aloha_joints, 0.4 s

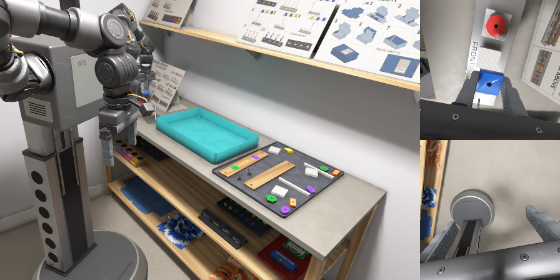R joints 135 37 -120 128 -68 27 169, 420 -260 349, 0 0 -100, 13 -99 0, 110. L joints 60 135 -120 89 -39 21 13, -132 734 148, 0 0 -100, 57 82 0, 36. Torso joints 789. Base. Camera 848 -821 733, -29 85 -44, 93 36 9
[1.050, 2.364, -2.091, 1.553, -0.674, 0.375, 0.225, 0.33, 2.361, 0.654, -2.094, 2.235, -1.190, 0.472, 2.949, 1.00, 0.789, 0.000, 0.000, 0.000]

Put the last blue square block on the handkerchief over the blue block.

[1.170, 2.314, -2.223, 1.494, -0.632, 0.328, 0.211, 0.27, 2.361, 0.652, -2.093, 2.236, -1.189, 0.472, 2.952, 1.00, 0.789, 0.000, 0.000, 0.000]
